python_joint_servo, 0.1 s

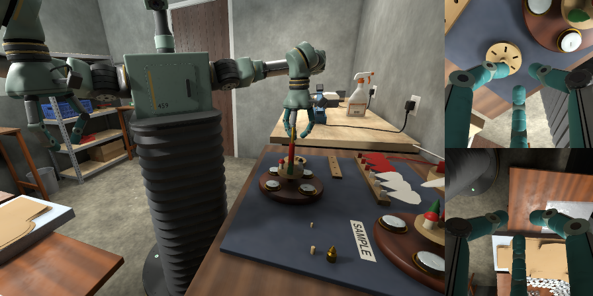R joints 118 60 -96 130 -107 117 -84, 350 -267 243, 0 0 -100, 41 -91 0, 31, tips 0 -23 146, 20 12 147, -20 12 146. L joints 122 84 -116 139 -120 110 -34, 295 368 144, 1 0 -100, 60 -80 1, 28, tips 0 22 146, 19 -11 146, -19 -11 147. Torso joints 344. Base. Camera 832 -74 352, -89 29 -35, 33 94 -6
right.servo_j([2.058, 1.046, -1.669, 2.263, -1.868, 2.045, -1.458])
right.gripper.move(0.031)
right.move_thumb(0.000, -0.023, 0.146)
right.move_index(0.020, 0.012, 0.147)
right.move_middle(-0.020, 0.012, 0.146)
left.servo_j([2.128, 1.460, -2.026, 2.428, -2.093, 1.928, -0.594])
left.gripper.move(0.028)
left.move_thumb(0.000, 0.022, 0.146)
left.move_index(0.019, -0.011, 0.146)
left.move_middle(-0.019, -0.011, 0.147)
torso.move(0.344)
base.move(0.000, 0.000, 0.000)

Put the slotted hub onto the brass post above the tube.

right.servo_j([2.057, 1.046, -1.670, 2.262, -1.869, 2.046, -1.458])
right.gripper.move(0.030)
right.move_index(0.020, 0.012, 0.146)
right.move_middle(-0.021, 0.013, 0.147)
left.servo_j([2.022, 1.611, -2.097, 2.450, -2.231, 1.861, -0.584])
left.move_index(0.020, -0.011, 0.146)
